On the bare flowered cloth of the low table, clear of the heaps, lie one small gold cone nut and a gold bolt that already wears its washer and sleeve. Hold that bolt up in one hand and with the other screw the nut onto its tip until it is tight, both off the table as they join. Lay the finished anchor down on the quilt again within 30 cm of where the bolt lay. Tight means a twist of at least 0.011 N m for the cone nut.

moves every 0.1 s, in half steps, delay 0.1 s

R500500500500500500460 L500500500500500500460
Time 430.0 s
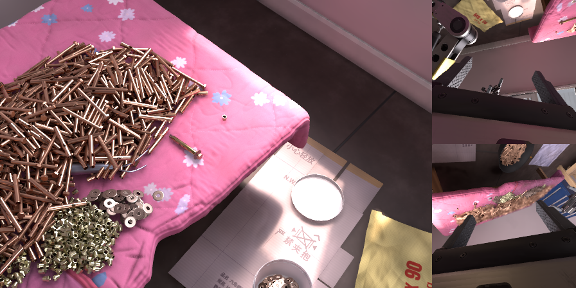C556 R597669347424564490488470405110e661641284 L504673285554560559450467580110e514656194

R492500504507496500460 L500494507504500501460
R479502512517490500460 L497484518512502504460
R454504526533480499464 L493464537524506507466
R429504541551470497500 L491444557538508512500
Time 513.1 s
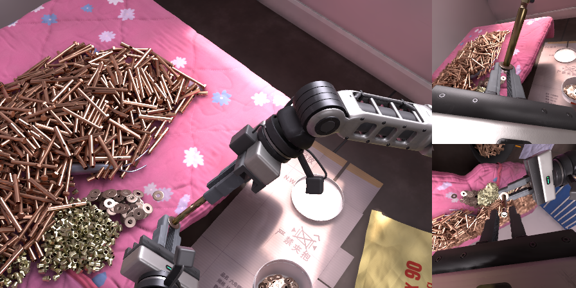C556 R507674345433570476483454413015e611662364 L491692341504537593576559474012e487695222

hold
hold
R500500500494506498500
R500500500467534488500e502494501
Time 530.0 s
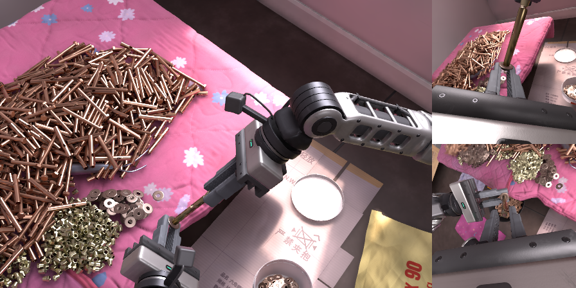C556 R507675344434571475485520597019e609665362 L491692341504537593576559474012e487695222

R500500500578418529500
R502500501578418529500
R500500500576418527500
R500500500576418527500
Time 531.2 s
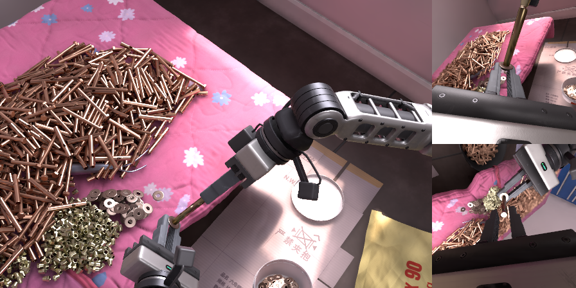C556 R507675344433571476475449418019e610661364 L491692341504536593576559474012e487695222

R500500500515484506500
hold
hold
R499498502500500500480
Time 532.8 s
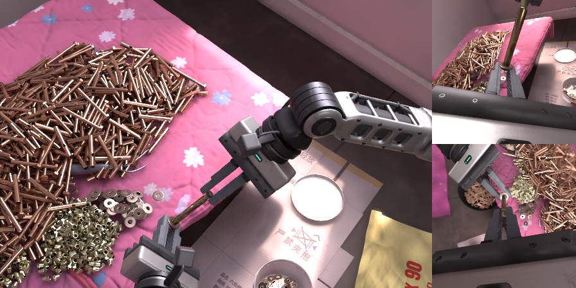C556 R507675345434571476446478581009e609664363 L491692341504536593576559474012e487695222

R500498500424582473500
R500498500424582473500
R500500500424582473500
R500500500424582473500
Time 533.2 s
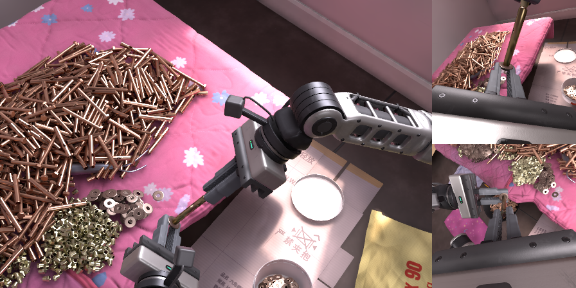C556 R507675344434571476506537593009e608666362 L491692341504536593577559474012e487695222

R500500500428576473500
R500500500454548485500
R500500500482518494500
hold
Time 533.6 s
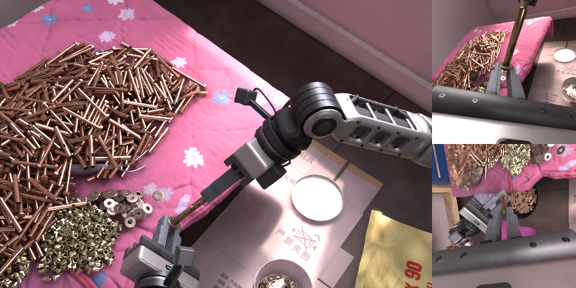C556 R506675345433571476542562566010e608667362 L491692341504537593576559473012e487695222

hold
R501500498500500500520
hold
R500500500
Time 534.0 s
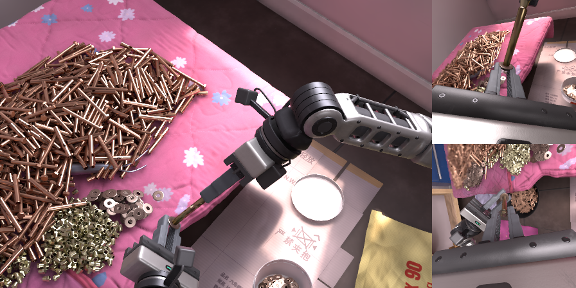C556 R507675344433571475542562566030e608667362 L491692341504537593576559473012e487695222

hold
R500500500503496500500 L499498502500500503500
R500502503515484506500 L498496506505502511500
R498506506530470514500 L497494515510506520500
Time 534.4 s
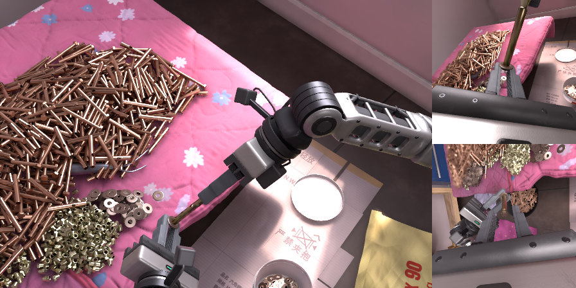C556 R506675345434571475537560571030e608667362 L491692342503535593574562474012e487695222

R499510509540464516500 L495490521515508528500
R497510510546464515500 L494488523516510533500
R496510509549470510500 L495486524519512536500
R496510509550476509500e501486506 L494484525519512536500
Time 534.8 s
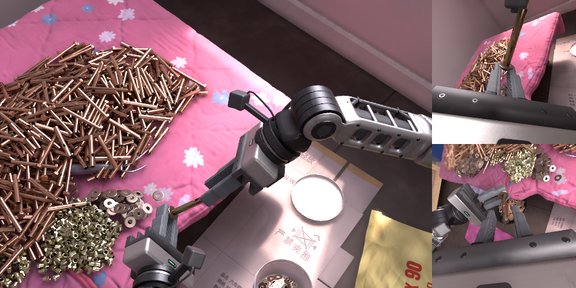C556 R506677347432571482510534593030e609667362 L490689347503524597555581478012e485692223

R496510509538488505500 L497484525518510537500
R496510512525498503500 L500482524518510537500
R495510514517504500500 L501482526519510536500
R497512515514506500500 L501482523519510536500
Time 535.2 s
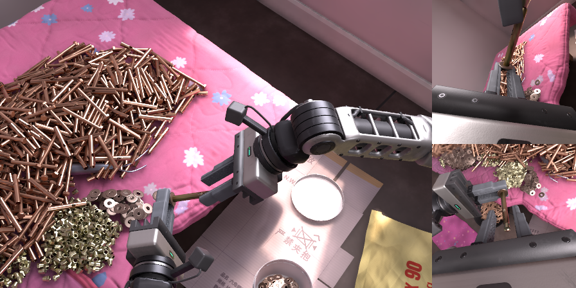C556 R505679349431572495506512599030e609665362 L489686353506512599528595487012e481688227

R495512514516508502500 L504482522518512537500
R497512515514508500500 L505482521516512536500
R496508512512508501500 L504484518515508530500
R497506510509506501500 L504486512511506523500
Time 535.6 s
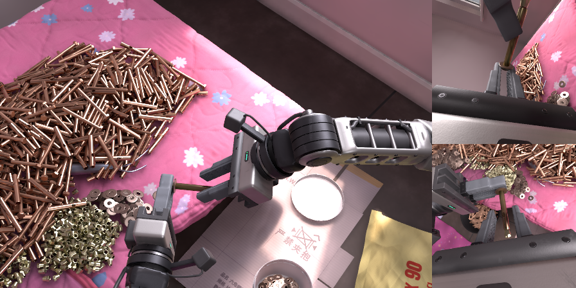C556 R504682352430572507511502599030e609666362 L490682357512502599502600498012e477682231

L503492507506504512500
hold
hold
R500500500
R500500500500500500470
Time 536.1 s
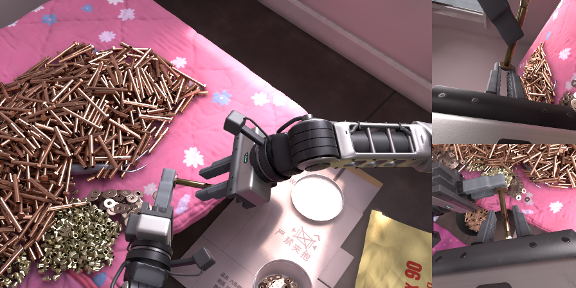C556 R504682353430571509512500599030e609666362 L491681358514499599496600501012e477680231

hold
hold
hold
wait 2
L500500500500500500528
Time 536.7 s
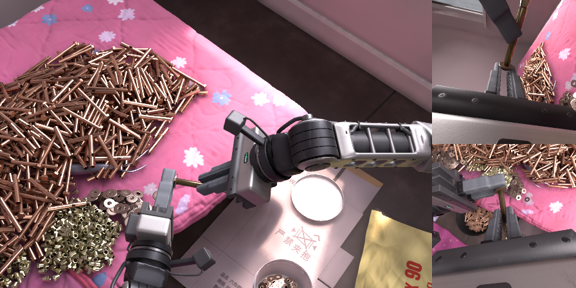C556 R504682353430571509512500599009e609666362 L491681358514499599496600501012e477680231

hold
hold
hold
L499500494
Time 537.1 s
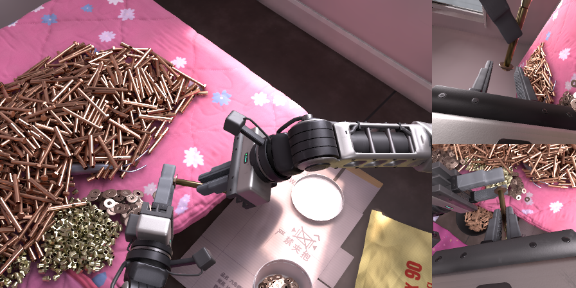C556 R504682353430571509512500599009e609666362 L491681358514499599496600501040e477680231

L497498483
R501504506500502500500 L494496464
R500512517500506500500 L492494443
R501528537500512500500 L491494430
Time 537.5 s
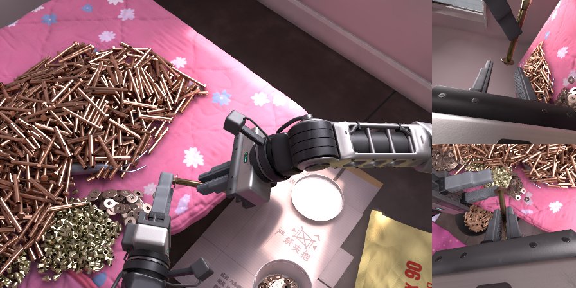C556 R504683355431571510514500599009e609667362 L489680350514500599496600501040e475681224

R502548563500520500500 L491492427
R504562581502526501500 L492492438
R504568591502528501500 L494496457
R503570593500528500500 L496496478
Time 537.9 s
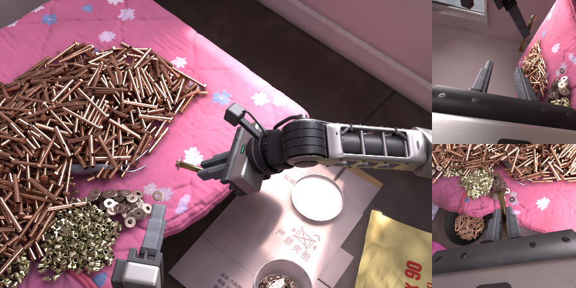C556 R504696371433571522531500595009e612671360 L488679337514500599496600501040e473680210

R504570591500528500500 L499498492
R504568591502530501500
R504570594502530501500
R504570591502528501500
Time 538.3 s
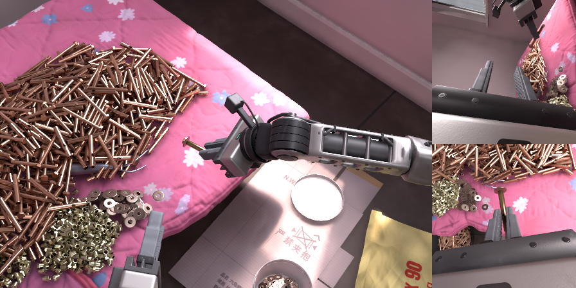C556 R505712392440571536551500586009e609676358 L487679336514500599496600501040e473680209

R503568586502526501500
R499564570500522500500
R494562553500516500500
R490556535502510501500
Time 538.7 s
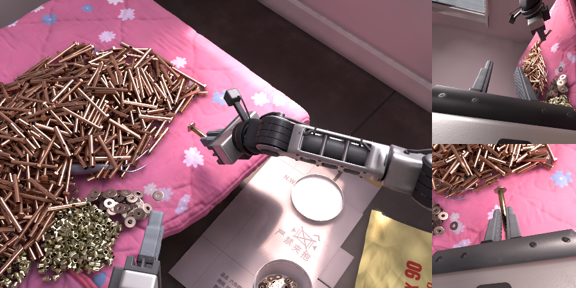C556 R505726407446571546564500577009e601679354 L487679336514500599496600501040e473680209

R489550519
R490538507
R493524503
R497512500
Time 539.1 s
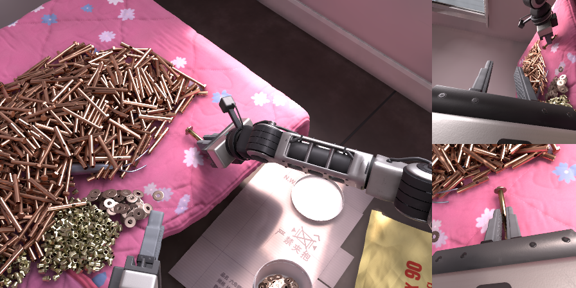C556 R503735410447570547566499575009e595682352 L487679336514500599496600501040e473680209

R500506500
R500504500
hold
hold
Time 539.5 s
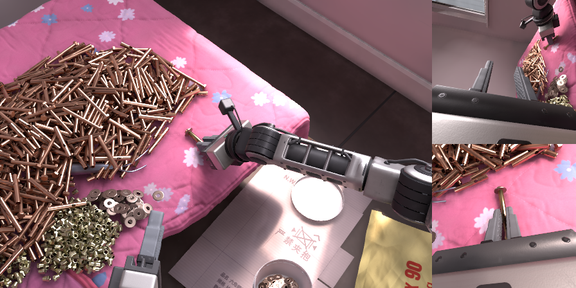C556 R503736410447570547566499575009e595682352 L487679336514499599496600501040e473680209

R500502500498500499522
hold
R498498499
hold
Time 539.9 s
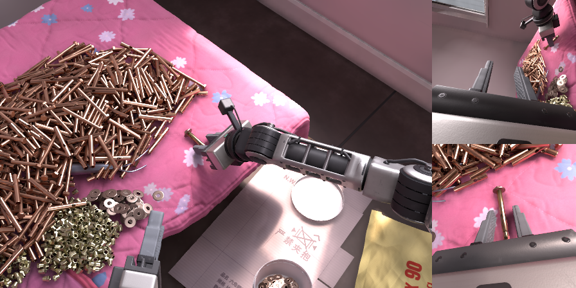C556 R503736410447571547566500575031e595682352 L487679336514499599496600501040e473680209

R501494498
R504486498e513492506
R510472493e525490513
R520454485e541490515
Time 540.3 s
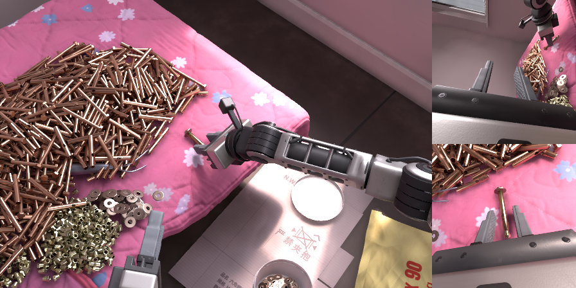C556 R504733409447571547566500575031e598680353 L487679336514499599496600501040e473680209

R531442473e557490516
R543432464e567486516
R550430457e573480515
R550430457 L500500500
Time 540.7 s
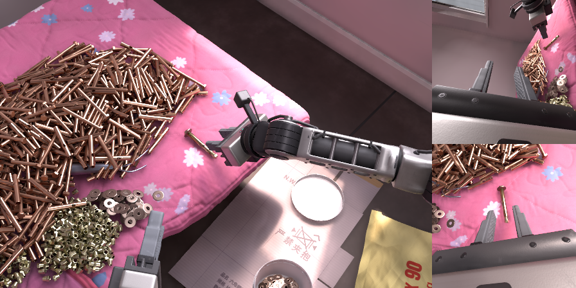C556 R513718402447571547566499575031e612677357 L487678336514499599496600501040e473679209

R542444461
R530458472
R518478486
R508492496
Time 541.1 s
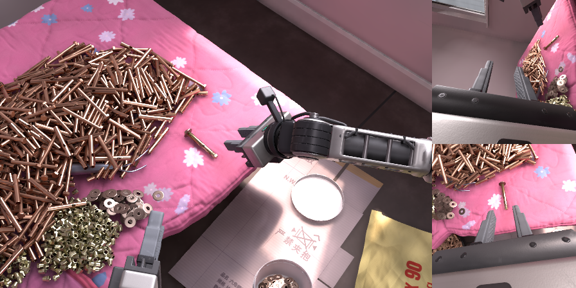C556 R520709395447571547566500575031e620674358 L487679336514499599496600501040e473680209

hold
hold
hold
hold
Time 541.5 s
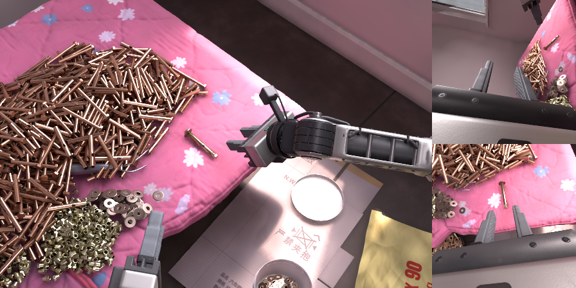C556 R521709395447571547566500575031e621674358 L488679336514499599496600501040e473680209

hold
hold
hold
hold
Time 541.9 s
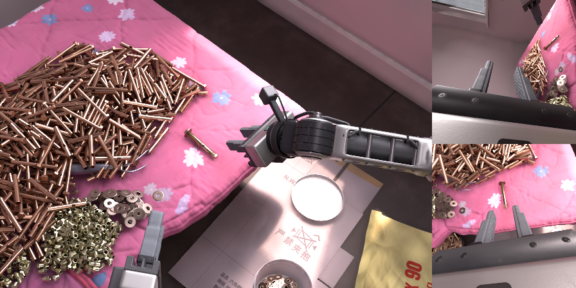C556 R520709395447571547566500575031e621674358 L488679336514499599496600501040e473680209

done
